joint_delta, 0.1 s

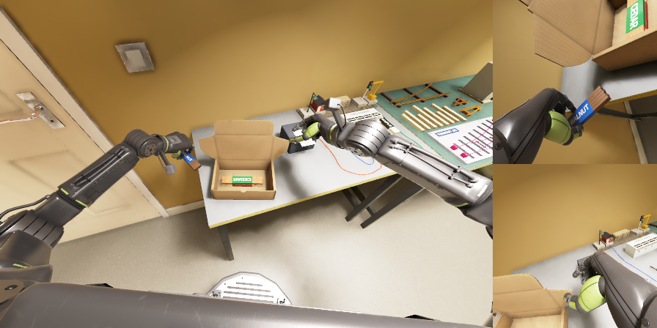R joints 59 52 -67 111 40 -46 98, 551 -110 203, 19 68 -70, 97 -26 0, 21, tips 15 22 124, 15 72 126, 7 43 74, -10 40 66, -21 39 59. L joints 32 49 -39 94 48 -49 -17, 556 293 54, 26 22 -94, -75 66 -5, 12, tips 14 -32 124, 15 -73 125, 6 -45 65, -10 -42 58, -22 -41 52. Torso joints 457. Base. Head 5 52. Camera 98 8 618, 61 5 -79, 8 -100 0

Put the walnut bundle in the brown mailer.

R500499500499500500499501t500500500i500500500m500500500r500500500l500500500 L433535539634383439673488t501489497i501510498m500500499r500499499l501501500 B500500500
